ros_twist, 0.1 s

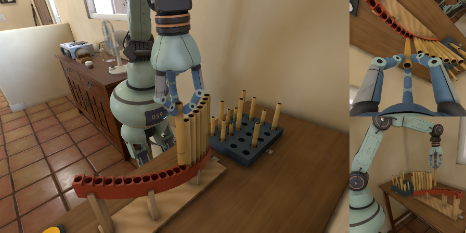R 488 -199 316, 0 0 -100, -14 99 0, 12, tips 0 -14 145, 11 7 145, -12 7 145. Base. Camera 780 -421 520, -69 50 -52, 62 79 -7

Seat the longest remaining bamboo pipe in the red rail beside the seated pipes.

twist: {linear: {x: -0.020, y: 0.004, z: -0.036}, angular: {x: 0.00, y: 0.00, z: 0.00}}
gripper: {position: 0.000}
thumb: {thumb_x: 0.000, thumb_y: 0.000, thumb_z: 0.000}
index: {index_x: 0.000, index_y: 0.000, index_z: 0.000}
middle: {middle_x: 0.000, middle_y: 0.000, middle_z: 0.000}
cmd_vel: {linear: {x: 0.000, y: 0.000}, angular: {z: 0.00}}
